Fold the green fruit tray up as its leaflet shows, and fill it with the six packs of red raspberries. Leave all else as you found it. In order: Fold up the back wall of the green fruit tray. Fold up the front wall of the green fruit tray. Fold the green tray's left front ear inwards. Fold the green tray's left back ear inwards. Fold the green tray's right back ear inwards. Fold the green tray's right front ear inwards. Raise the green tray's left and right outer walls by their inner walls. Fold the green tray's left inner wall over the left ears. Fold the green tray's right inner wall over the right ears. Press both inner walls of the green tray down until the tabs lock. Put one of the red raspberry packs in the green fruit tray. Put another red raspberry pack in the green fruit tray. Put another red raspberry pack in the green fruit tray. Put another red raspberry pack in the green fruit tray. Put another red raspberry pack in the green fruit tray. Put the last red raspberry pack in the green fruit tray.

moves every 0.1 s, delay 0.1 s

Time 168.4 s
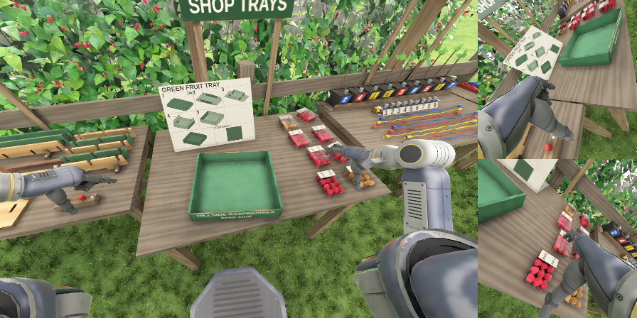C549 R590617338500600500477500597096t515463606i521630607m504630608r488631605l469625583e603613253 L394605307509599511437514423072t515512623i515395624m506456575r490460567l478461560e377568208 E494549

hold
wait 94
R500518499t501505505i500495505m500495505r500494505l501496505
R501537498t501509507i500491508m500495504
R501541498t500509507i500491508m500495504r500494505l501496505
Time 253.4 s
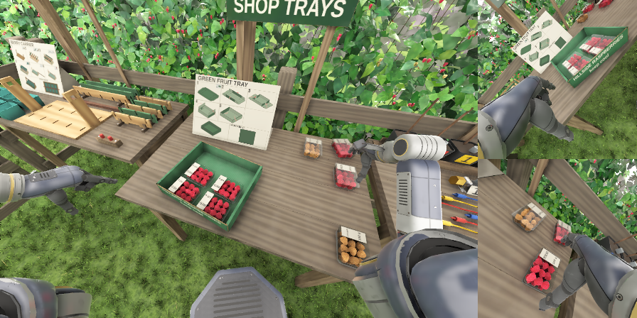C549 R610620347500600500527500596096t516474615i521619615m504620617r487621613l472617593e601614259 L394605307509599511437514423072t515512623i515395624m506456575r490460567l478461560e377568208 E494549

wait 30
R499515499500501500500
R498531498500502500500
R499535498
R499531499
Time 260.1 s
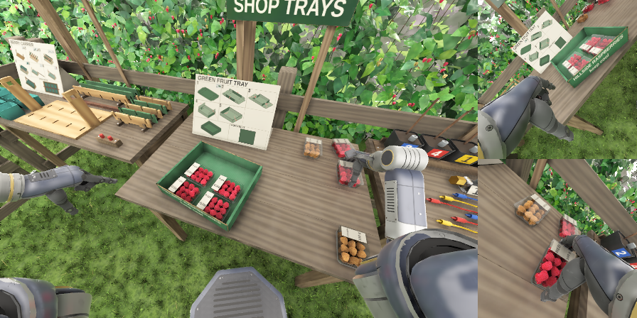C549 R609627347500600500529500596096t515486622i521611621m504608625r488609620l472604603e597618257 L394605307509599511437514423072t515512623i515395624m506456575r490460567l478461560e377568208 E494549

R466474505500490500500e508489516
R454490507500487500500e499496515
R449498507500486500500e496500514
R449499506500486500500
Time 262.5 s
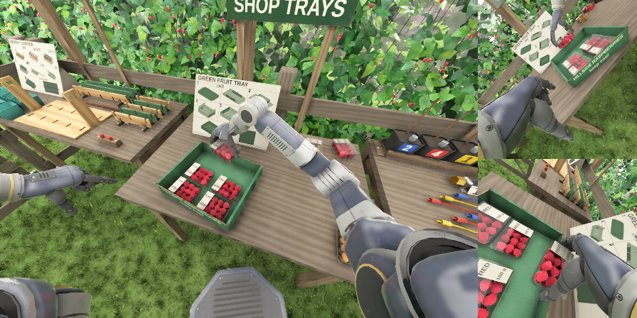C549 R478615366500600500417500556096t516485622i521610621m504608625r488608621l472604603e559592316 L394605307509599511437514423072t515512623i515395624m506456575r490460567l478461560e377568207 E494549

R472498503501492501500
hold
R503499500
hold
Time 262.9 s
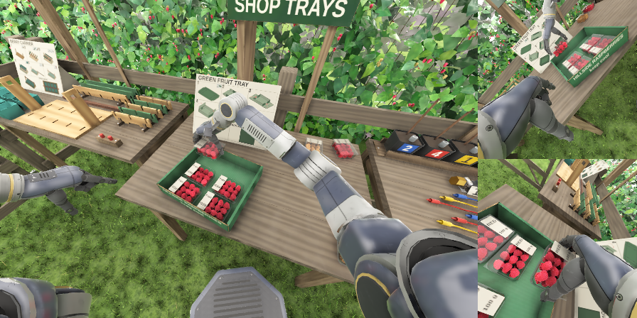C549 R468615367500600500412500547096t516485622i522610621m504608625r487608621l472604603e554590317 L394605307509599511437514423072t515512623i515395624m506456575r490460567l478461560e378568207 E494549

hold
hold
hold
R502499499
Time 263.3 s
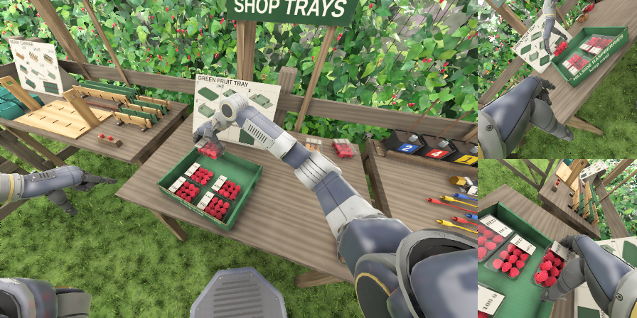C549 R468615368500600500412500548096t516485621i522610621m504608625r487608621l472604603e554590317 L394605307509599511437514423072t515512623i515395624m506456575r490460567l478461560e377568207 E494549

hold
hold
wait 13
Rt496506501i500497501r502494501
hold
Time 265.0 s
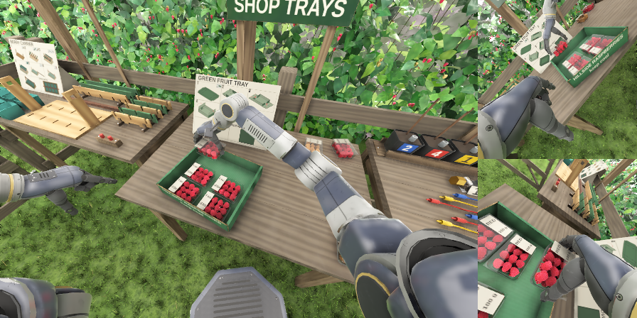C549 R469615368500600500412500548096t516485621i522610621m504608625r487608621l472604603e554590317 L394605307509599511437514423072t515512623i515395624m506456575r490460567l478461560e377568207 E494549

hold
hold
hold
hold
R502514499m501493501r500495502
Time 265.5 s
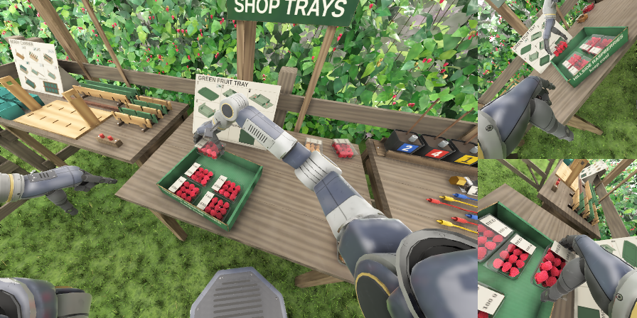C549 R469615368500600500412500548096t515485621i522610621m504608625r488608621l472604603e554590317 L394605307509599511437514423072t515512623i515395624m506456575r490460567l478461560e377568207 E494549

R502529499
R501534499
R501532500t498506501r500493502
R501527499e501509495
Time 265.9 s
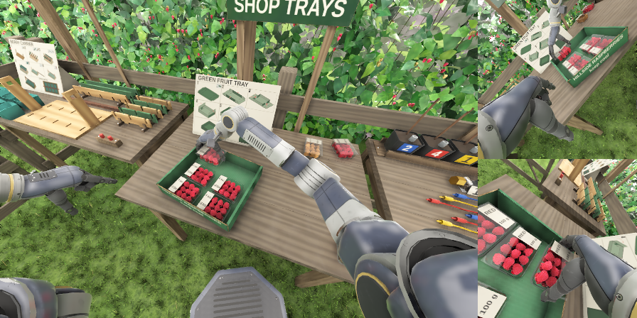C549 R469627368500600500412500548096t515485621i522610621m505608625r488609621l472604603e554595315 L394605307509599511437514423072t515512623i515395624m506456575r490460567l478461560e377568207 E494549

R501520499t498504501m500495501r500495501
R501510499t499501500i500499500m500498500r500499500
Rt500499500i500501500m500501500r500501500l500501499
R500499499t500499499i500503499m500503499r500503499l500502498
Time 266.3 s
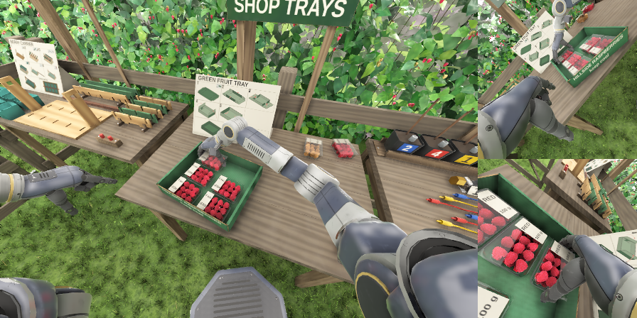C549 R469635368500600500412500548096t515484621i522611621m504608625r488609621l472604603e554599313 L394605307509599511437514423072t515512623i515395624m506456575r490460567l478461560e377568207 E494549

Rt500497498i500504498m500504498r500504498l500504497
R501499499t500497497i500504497m500504497r500504497l500505497
Rt500497498i500501499m500505497r500505497l500506496
Rt500498499m500504497r500504497l500505497
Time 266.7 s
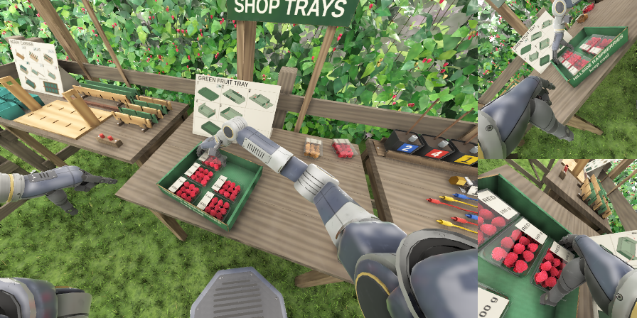C549 R469635368500600500412500548096t515481618i522615618m504613622r488614618l472609599e554599313 L394605307509599511437514423072t515512623i515395624m506456575r490460567l478461560e377568207 E494549

hold
hold
Ri499501500
Rt500499500
hold
Rr500499500
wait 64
R501496499
R501477499
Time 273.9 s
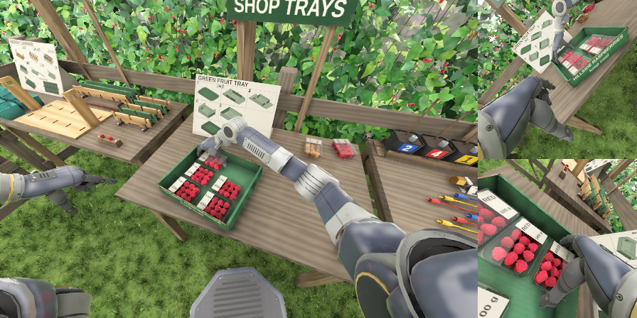C549 R469635368500600500412500548096t515478618i521615619m504616620r488615616l472612597e554598313 L394605307509599511437514423072t515512623i515395624m506456575r490460567l478461560e377568207 E494549

R503457499
R514454499500503500500
R527462499500507500500
R541478500500511500500e529498497
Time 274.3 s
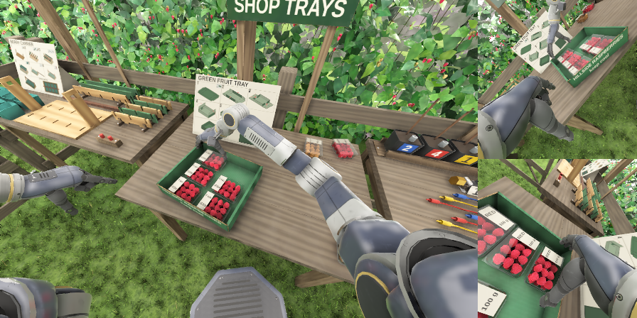C549 R473619368500600500414500551096t515478618i521615619m504616620r488615616l472612597e558593315 L394605307509599511437514423072t515512623i515395624m506456575r490460567l478461560e378568207 E494549

R550493500500514500500e535506490
R554500499499515500500e534512485
R553500499499515500500e531512483
R553499499500515500500e529511482
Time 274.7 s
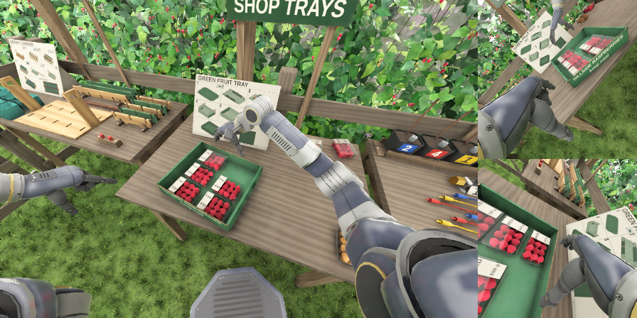C549 R491615368499600500424499566096t515478618i521615619m504616620r488615616l472612597e570596311 L394605307509599511437514423072t515512623i515395624m506456575r490460567l478461560e377568207 E494549

R553500499500515500500e527510481
R553500500500514500500e525509481
R553500500499514499500e523507481
R553500500499515499500e520507480
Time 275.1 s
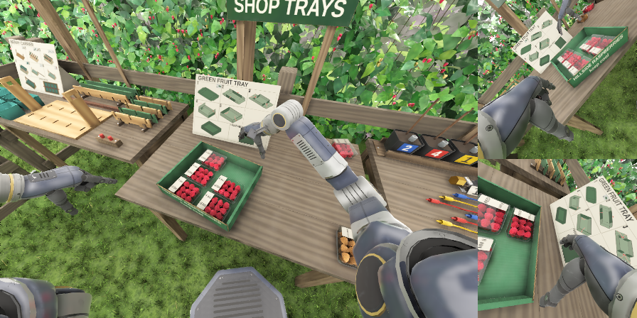C549 R514615368499600501441499581096t515478618i521615619m504616620r488615616l472612597e583601302 L394605307509599511437514423072t515512623i515395624m506456575r490460567l478461560e377568208 E494549

R553499500500515500500e519506480
R553500500500514500500
R553501501500512499500
R552501504500510499500
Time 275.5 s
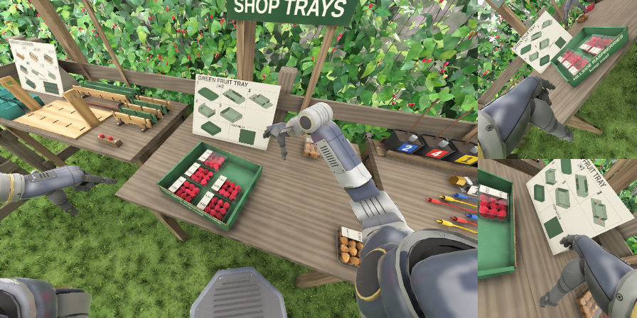C549 R538615368499600500461499592096t515478618i521615619m504616620r488615616l472612597e591604293 L394605307509599511437514423072t515512623i515395624m506456575r490460567l478461560e377568208 E494549

R552502506500509500500r500501500l500501499
R552502508500507500500e514497487
R552502509500506500500
R552502509500506500500
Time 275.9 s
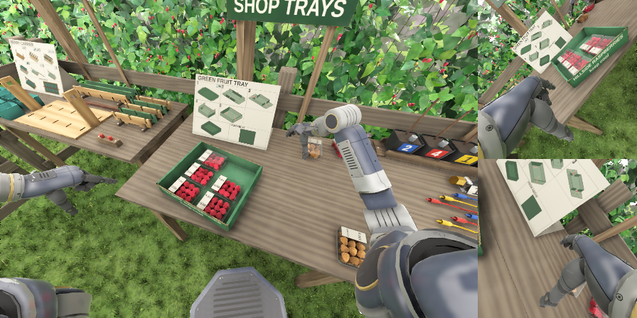C549 R561616371499600500474500597096t515478618i521615619m504616620r487616616l472613596e597605286 L394605307509599511437514423072t515512623i515395624m506456575r490460567l478461560e377568208 E494549

R552503508500506500500t500499499i500501499m500501499r500501499
R552502509500506499500
R552502509500506499500e510490497
R551503509500506500500e510488498
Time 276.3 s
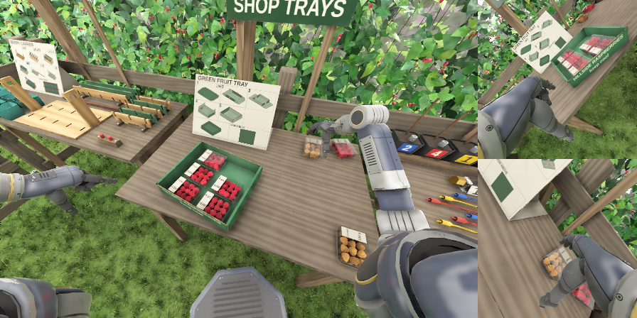C549 R584618376500600500483500599096t516478617i521615618m504617620r487617616l472613596e601603283 L394605307509599511437514423072t515512623i515395624m506456575r490460567l478461560e377568208 E494549

R551503508501506500500i500501500l500501499
R551502509501506499500
R552502509500506500500
R551502509500506500500
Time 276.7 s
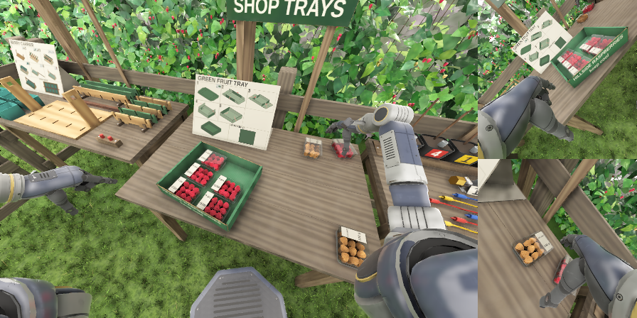C549 R610619381499600500494500600096t516478617i521617618m504617619r487617615l472614595e605596284 L394605307509599511437514423072t515512623i515395624m506456575r490460567l478461560e377568208 E494549

R547502508501506499500
R529501504
hold
hold
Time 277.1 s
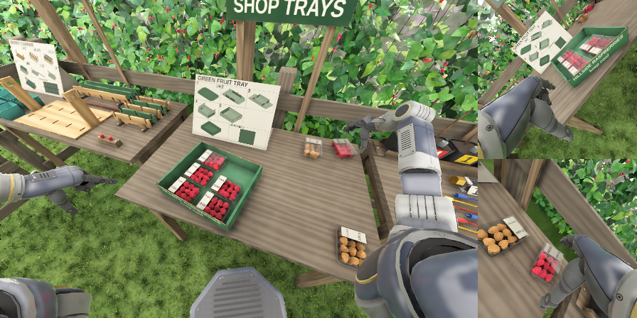C549 R626620383499600500500500600096t516478617i521617618m504617619r487617615l471614595e606591287 L394605307509599511437514423072t515512623i515395624m506456575r490460567l478461560e377568208 E494549

R499499499
hold
hold
hold
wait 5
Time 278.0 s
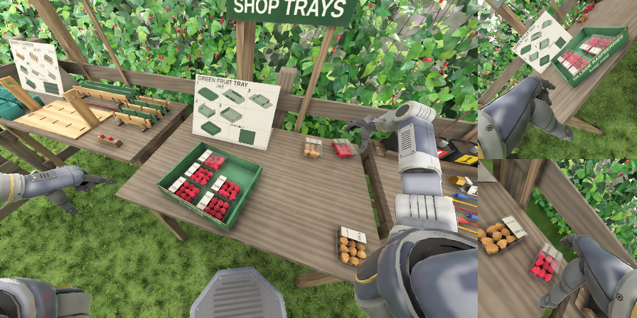C549 R626620383500600500500500600096t516478617i521617618m504617619r487617615l471614595e606592287 L394605307509599511437514423072t515512623i515395624m506456575r490460567l478461560e377568208 E494549

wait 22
R501515507
R502530514
R501535512e492503509
R500531506500501500500e495505504
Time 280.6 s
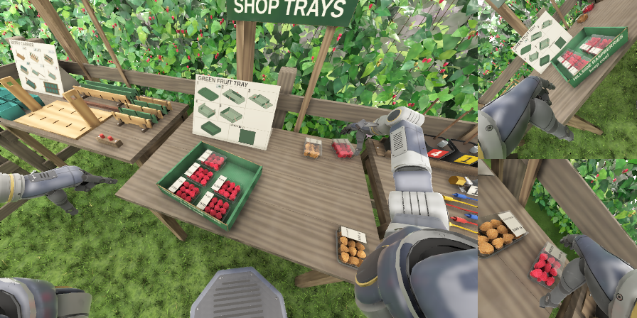C549 R626631388500600500500500600096t516478617i521617618m504617619r487617615l471614595e603592290 L394605307509599511437514423072t515512623i515395624m506456575r490460567l478461560e377568208 E494549

R500520500
R500508499
R500502499
hold
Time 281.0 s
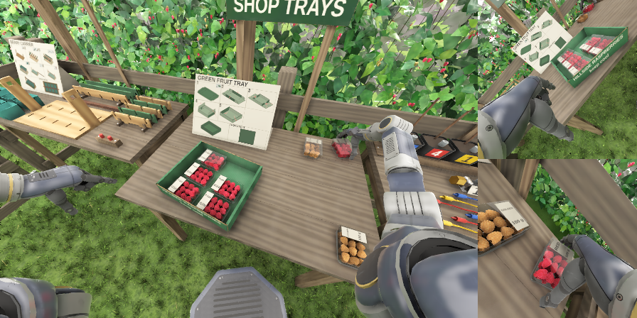C549 R626636388500600500501500600096t516478617i521617618m504617619r487617615l471614595e602593290 L394604307509599511437514423072t515512623i515395624m506456575r490460567l478461560e377568208 E494549

hold
Rt500503502i500494504m500495503r500496503l500497503
Rt500505503i500493504m500494503r500495503l500496504
Ri500496502m500494503r500495503l500496504
Ri500500499m500495503r500494503l500496503
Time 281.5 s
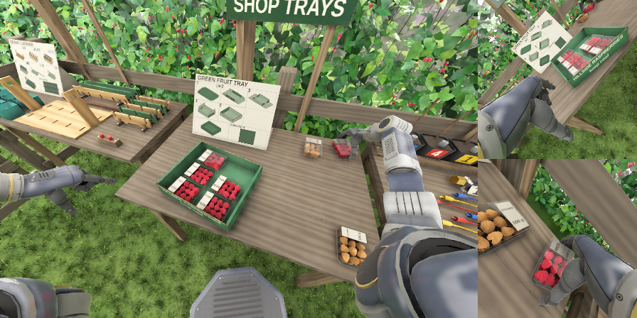C549 R626636388500600500501500600096t515481619i521612621m504612622r487614618l471611598e602594290 L394605307509599511437514423072t515512623i515395624m506456575r490460567l478461560e377568208 E494549

Rm500496503r500495503l501494504
Rt500503502m500495502r500495503l500493505
Rt500504502m500494501r500495502
Rt500502500m500499500r500499500l500499500
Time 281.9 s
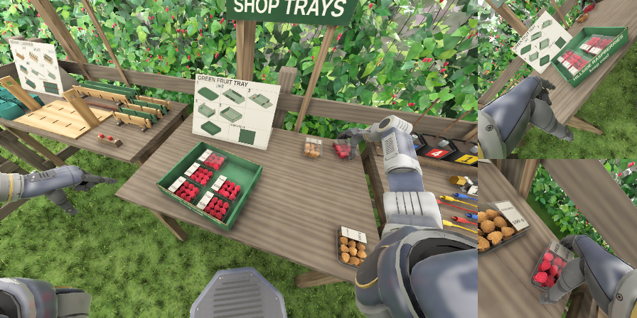C549 R626636388500600500501500600096t516482620i521613620m504608625r487609621l472604602e602594290 L394605307509599511437514423072t515512623i515395624m506456575r490460567l478461560e377568208 E494549

Rt499506501i500498501m500499500r500499500
Rt499511503i500496502m500497501l500502499
Rt499511503i500495502m500496501
Rm500494501r500497501
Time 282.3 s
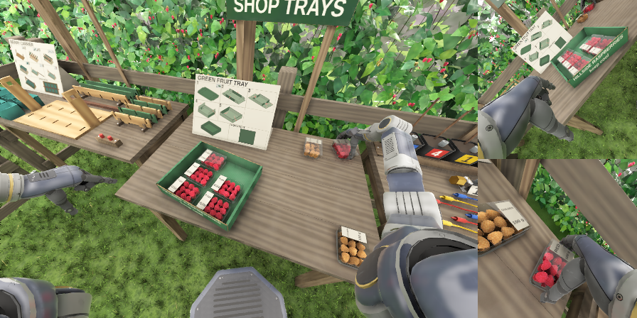C549 R626637388500600500501500600096t516485621i521612620m504608625r487609621l472603602e602594290 L394605307509599511437514423072t515512623i515395624m506456575r490460567l478461560e377568208 E494549

Ri500496501m500493501l500499501
Rt498507502r501495501
hold
Rr501496501
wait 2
R499500498
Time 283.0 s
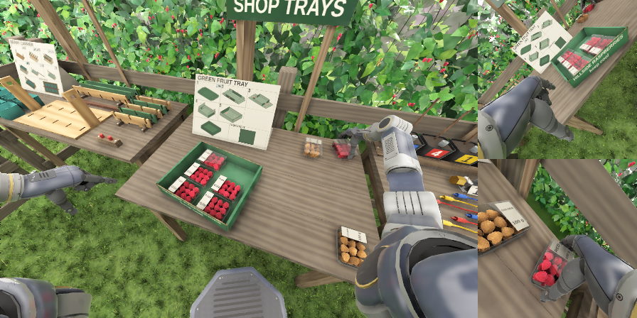C549 R626636388500600500501500600096t516485622i521610621m504608625r487609620l472602604e602593290 L394605307509599511437514423072t515512623i515395624m506456575r490460567l478461560e377568208 E494549

hold
R500500499
hold
hold
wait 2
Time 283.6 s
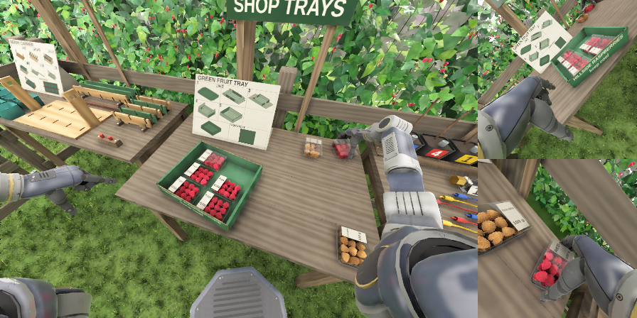C549 R626636388500600500501500600096t516487622i521611620m504609625r487609620l472602604e602594290 L394605307509599511437514423072t515512623i515395624m506456575r490460567l478461560e377568208 E494549

hold
hold
Rt498508501
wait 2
R498478495t497506502m501492502
R496458489
R491453480501499500500
R483460474500497500500t499509502i500499501m500494501
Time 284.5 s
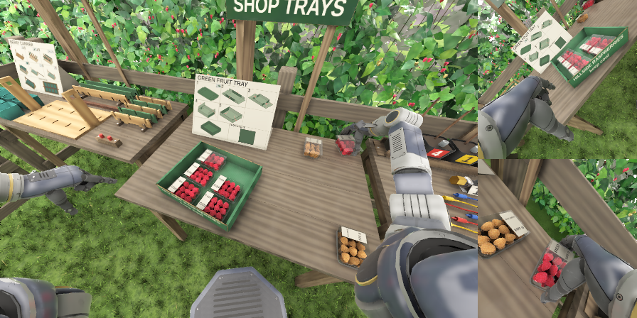C549 R625625385500600500501500600096t514483621i521609621m505607625r488608621l472602604e604593288 L394604307509599511437514423072t515512623i515395624m506456575r490460567l478461560e377568207 E494549

R470473476500494500500e506506484
R457486482500490500500e501509488
R451495486499488500500t498506501i499496501
R449498487499487501500
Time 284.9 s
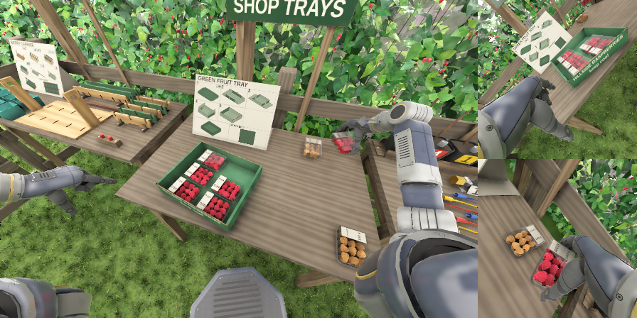C549 R607616375500600500487500599096t516486622i521611621m504609625r488609620l472602604e606598280 L394605307509599511437514423072t515512623i515395624m506456575r490460567l478461560e377568208 E494549

R448499488500487501500
R449499488500487500500
R449499488500487500500e494507502
R449499488500487501500e494505503
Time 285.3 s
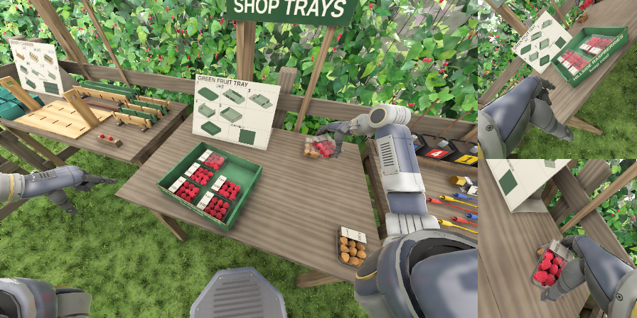C549 R584615370500600501468500595096t516486622i520611621m504609625r488609620l472602604e603603280 L394605307509599511437514423072t515512623i515395624m506456575r490460567l478461560e377568208 E494549

R450499488499487501500e492505505
R450500489500487500500e491505507
R450499488500488500500e491504508
R450499488500488501500i500496502m501492501r500495502e491503510
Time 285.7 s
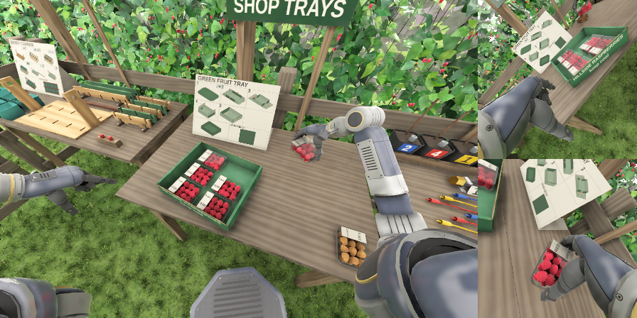C549 R565616366500600500452500588096t516486622i520611621m504609625r487609620l472602604e600605282 L394605307509599511437514423072t515512623i515395624m506456575r490460567l478461560e377568208 E494549

R450499488500487501500
R450499488500487500500
R450499488500488500500r500494502
R450499488500488501500
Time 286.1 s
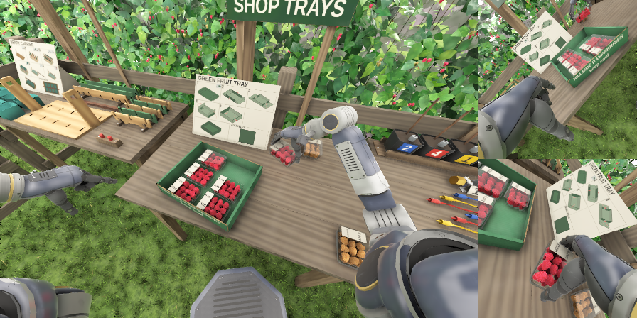C549 R542615361500600500436500577096t516486622i521611621m504608625r487609621l472602604e596606287 L394605307509599511437514423072t515512623i515395624m506456575r490460567l478461560e377568208 E494549

R450499488500487501500e487496518
R450499488500487500500e486494519
R451499488500488500500e482494520
R451499488500488500500e480495520
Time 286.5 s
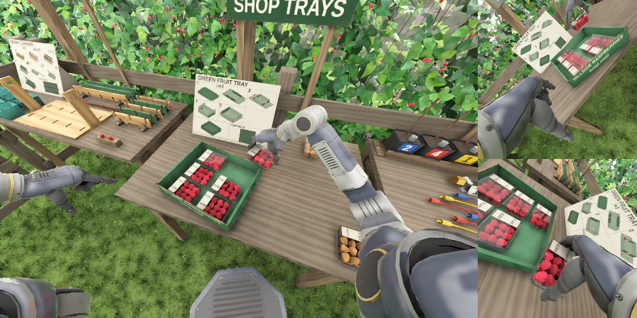C549 R517615355500600500421500561096t516486622i521611621m504608625r487609621l472602604e587604297 L394605307509599511437514423072t515512623i515395624m506456575r490460567l478461560e377568208 E494549

R451499489500487501500e478494520
R454499489500488501500e478494518
R472499492500493501500
R492499497
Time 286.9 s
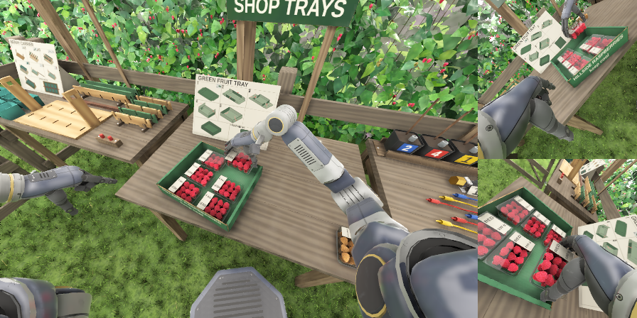C549 R498616351500600499412500547096t516486622i521611621m504608625r487609621l472602604e579602304 L394605307509599511437514423072t515512623i515395624m506456575r490460567l478461560e377568207 E494549

R501498500501500500500r501493502
hold
hold
R501500499500500501500
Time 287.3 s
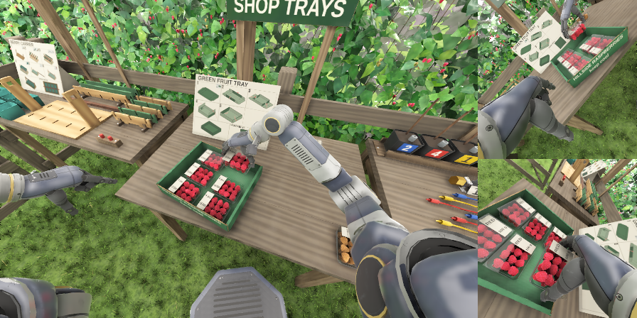C549 R498615351500600500412500547096t516486622i521611621m504608625r487609621l472602604e579601304 L394605307509599511437514423072t515512623i515395624m506456575r490460567l478461560e377568208 E494549

hold
hold
hold
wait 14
R501514499
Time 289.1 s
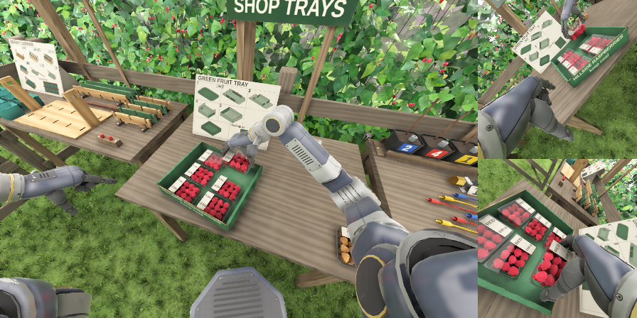C549 R498615351499600500412499547096t516486622i521611621m504608625r487609621l472602604e579602304 L394605307509599511437514423072t515512623i515395624m506456575r490460567l478461560e377568208 E494549

R500529498
R500534498
R500532499
R500527499
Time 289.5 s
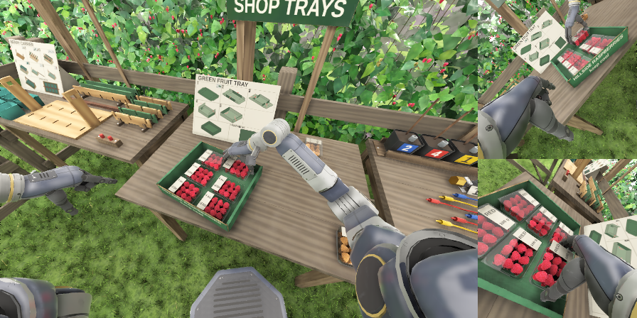C549 R498629351499600500412500547096t516486622i521611621m504608625r487609621l472602604e578609298 L394605307509599511437514423072t515512623i515395624m506456575r490460567l478461560e377568208 E494549

R500521499t498505501i500497501m500494501r501495501e501507493
R501511499t499502500i500499500m500498500r500498501
Rt500499500i500501500m500501500r500501500
Rt500498499i500502499m500502499r500502499l500502499
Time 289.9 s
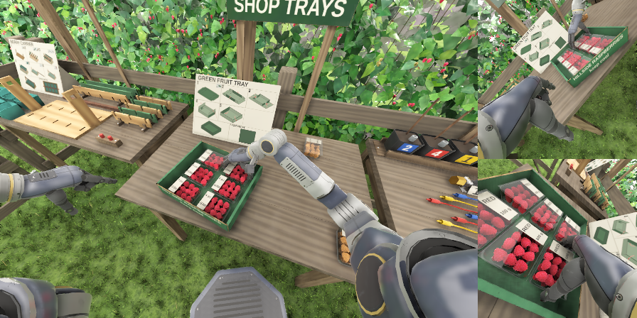C549 R498635351499600500412499547096t516484621i521611621m504609625r487610621l472602604e578611296 L394605307509599511437514423072t515512623i515395624m506456575r490460567l478461560e377568208 E494549

Rt500497498i500504498m500504498r500503498l500503498
Rt500497497i500505496m500504497r500504497l500504497
R501500499t500497498i500502499m500505497r500505497l500504497
Rt499497499i500499501m500504497r500504497l500510493
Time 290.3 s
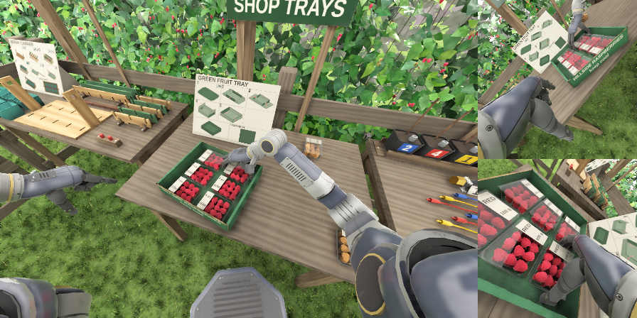C549 R498635351499600500412499547096t516481619i521616618m504613623r487613619l473603603e579611296 L394605307509599511437514423072t515512623i515395624m506456575r490460567l478461560e377568208 E494549

Rt499498499i500499501l499510493
Rl499507495
hold
hold
hold
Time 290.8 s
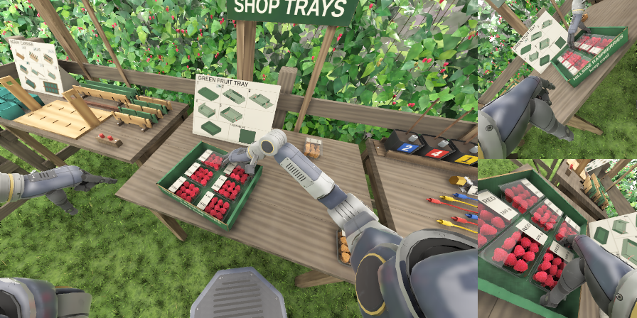C549 R498635351499600500412499547096t515480618i521615619m504616620r487616616l472611597e579611295 L394605307509599511437514423072t515512623i515395624m506456575r490460567l478461560e377568208 E494549

R501499499
R502499499
Rt501499500
hold
hold
hold
Rt500498499
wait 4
Rt501497499
R501491499
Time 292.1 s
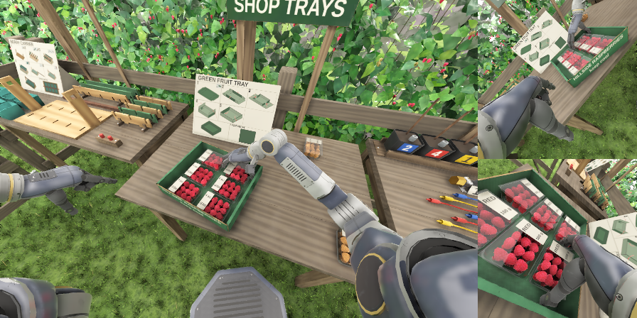C549 R498635351499600500412499547096t516480618i521615619m504616620r487616616l472611597e579611295 L394605307509599511437514423072t515512623i515395624m506456575r490460567l478461560e377568208 E494549

R501472499t501497498
R503457497t500495498i500502499m500501499r500501499l500503498
R508454492t500495498
R514459484500499500500t499494497i500506496m500505496r500506496l500505495
